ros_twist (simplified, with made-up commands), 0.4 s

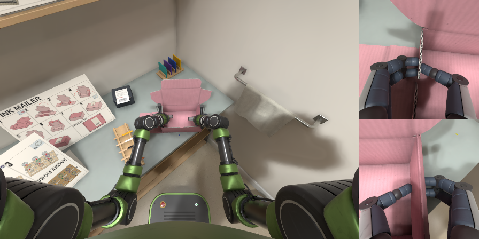R 607 -124 21, 67 -4 -74, 4 -100 9, 15, tips 0 -20 128, 12 12 129, -12 11 128. L 610 104 28, 67 4 -74, 6 -100 0, 0, tips 0 7 128, 12 -8 130, -12 -8 129. Base. Head 0 58. Camera 98 0 801, 53 0 -85, 0 -100 0

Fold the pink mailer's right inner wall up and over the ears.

right_twist: {linear: {x: -0.002, y: -0.006, z: -0.018}, angular: {x: -0.02, y: 0.00, z: 0.00}}
right_gripper: {position: 0.000}
right_thumb: {thumb_x: 0.000, thumb_y: 0.011, thumb_z: -0.011}
right_index: {index_x: 0.000, index_y: -0.003, index_z: 0.000}
right_middle: {middle_x: 0.000, middle_y: -0.002, middle_z: 0.001}
left_twist: {linear: {x: -0.002, y: 0.001, z: 0.001}, angular: {x: 0.00, y: 0.00, z: 0.00}}
left_gripper: {position: 0.000}
left_thumb: {thumb_x: 0.000, thumb_y: 0.000, thumb_z: 0.000}
left_index: {index_x: 0.000, index_y: 0.000, index_z: 0.000}
left_middle: {middle_x: 0.000, middle_y: 0.000, middle_z: 0.000}
cmd_vel: {linear: {x: 0.000, y: 0.000}, angular: {z: 0.000}}
head: {pan: 0.00, tilt: 0.00}
